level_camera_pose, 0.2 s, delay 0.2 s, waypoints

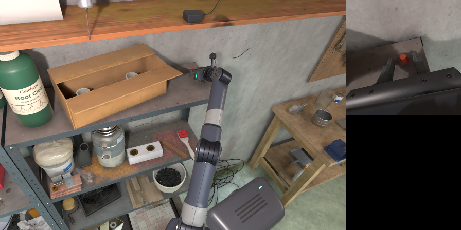R 168 710 1043, -42 42 80, 88 -1 47, 43. Camera 2204, 5 71 70, 100 -8 0
R542678511458542580588499547043

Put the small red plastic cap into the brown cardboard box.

R541679514458542581589500546043
